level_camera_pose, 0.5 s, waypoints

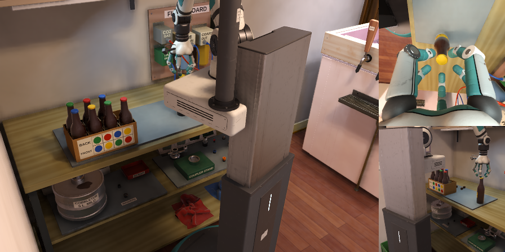R -30 641 1543, 0 100 0, 23 0 97, 53, tips 0 -34 147, 32 -10 147, 20 28 147, -20 28 147, -32 -11 147. Base. Camera 888, 0 52 85, 100 -1 0
R492660636500600500523500597053t500500500i500500500m500500500r500500500l500500500 B500500500

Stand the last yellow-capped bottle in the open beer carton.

R492667635500600500523500597033t500510500i491502500m493491500r507491500l509503500
